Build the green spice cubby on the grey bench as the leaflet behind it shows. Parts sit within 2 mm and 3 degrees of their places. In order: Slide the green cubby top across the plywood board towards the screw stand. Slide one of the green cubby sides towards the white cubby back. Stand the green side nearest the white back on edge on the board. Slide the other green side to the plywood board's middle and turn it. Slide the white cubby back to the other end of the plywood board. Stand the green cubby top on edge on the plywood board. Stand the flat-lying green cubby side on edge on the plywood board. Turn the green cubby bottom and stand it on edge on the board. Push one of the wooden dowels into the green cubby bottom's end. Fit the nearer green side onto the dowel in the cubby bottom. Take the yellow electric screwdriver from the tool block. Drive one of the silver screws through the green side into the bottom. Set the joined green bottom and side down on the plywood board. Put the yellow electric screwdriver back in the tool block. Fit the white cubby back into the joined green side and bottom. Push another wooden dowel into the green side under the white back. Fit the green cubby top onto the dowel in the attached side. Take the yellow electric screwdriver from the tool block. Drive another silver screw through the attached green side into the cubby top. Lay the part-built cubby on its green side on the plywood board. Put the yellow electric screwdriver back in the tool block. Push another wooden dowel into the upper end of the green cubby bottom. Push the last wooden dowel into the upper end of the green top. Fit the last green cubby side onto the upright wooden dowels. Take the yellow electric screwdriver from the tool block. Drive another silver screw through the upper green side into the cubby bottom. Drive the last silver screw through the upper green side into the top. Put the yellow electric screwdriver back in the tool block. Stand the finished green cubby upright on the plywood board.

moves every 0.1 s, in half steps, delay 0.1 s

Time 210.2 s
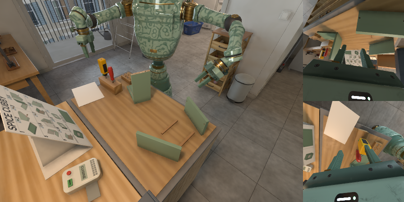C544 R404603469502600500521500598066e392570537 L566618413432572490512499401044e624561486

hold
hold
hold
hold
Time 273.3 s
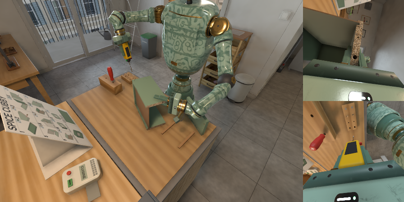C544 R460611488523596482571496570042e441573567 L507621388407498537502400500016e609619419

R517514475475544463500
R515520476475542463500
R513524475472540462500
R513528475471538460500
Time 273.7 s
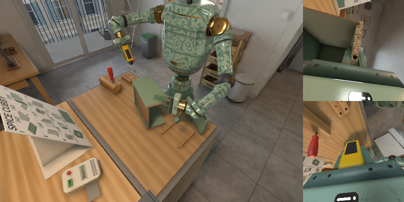C544 R464614482538582456588484546042e444582577 L507621388407498537502400500016e609619419

R511530475468536458500
R511530475468534458500
R508528479469532455500
R508526479468528453500
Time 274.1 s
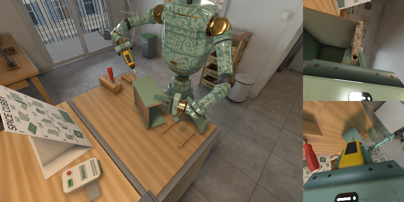C544 R466620477543557430590466527042e449590587 L507621388407498537502400500016e609619419

R507518481468526453500
R506510484469522450500
R505498487473516451500
R504490489475512454500e555578500
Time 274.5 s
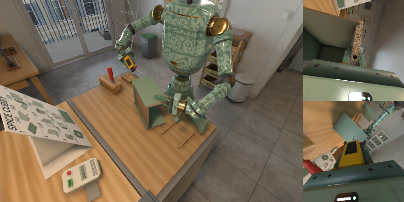C544 R467624473542524412578442522042e457603591 L507621388407498537502400500016e609619419

R504486494483508466500e547560497
R501490497491504480500e534540498
R501492497496502491500e514516498
hold
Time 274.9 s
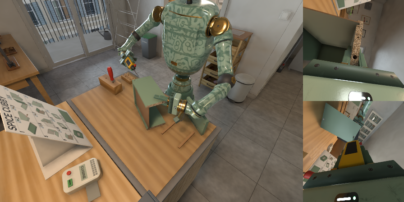C544 R467622472539502408563427526042e466616591 L507621388407498537502400500016e609619419

hold
hold
hold
R500500496
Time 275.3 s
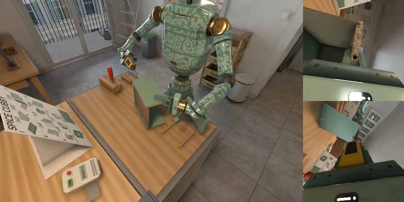C544 R467622472539501408562426526042e467616591 L507621388407498537502400500016e609619419

R499500494e507512492
R500500489497500499500
R501500487
R502498486
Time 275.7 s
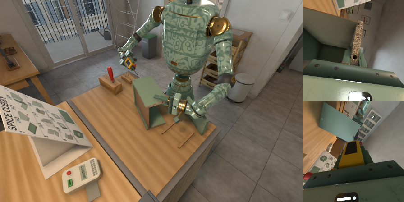C544 R467622471539500408562426526042e468618589 L507621388407498537502400500016e609619419

R505498487
R507498486
R508498483 Le495506504
R507498481
